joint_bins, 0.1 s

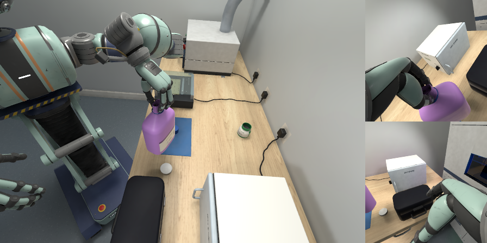R joints 92 55 -70 131 -104 68 -92, 459 -83 316, -6 54 -84, 100 6 -4, 96, tips 15 -12 123, 21 106 124, 4 106 125, -13 107 122. L joints 91 57 -58 125 69 -112 76, 481 268 341, 1 0 -100, -94 -35 -1, 14, tips 15 -30 124, 24 -59 126, 6 -60 125, -10 -43 56. Torso joints 324. Camera 804 54 697, -47 48 -74, 67 74 5

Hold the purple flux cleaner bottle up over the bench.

115 140 128 128 131 105 120 255 128 128 128 128 128 128 128 128 128 128 128 128 145 122 114 133 139 130 141 1 128 128 128 128 128 128 128 128 128 128 128 128 128
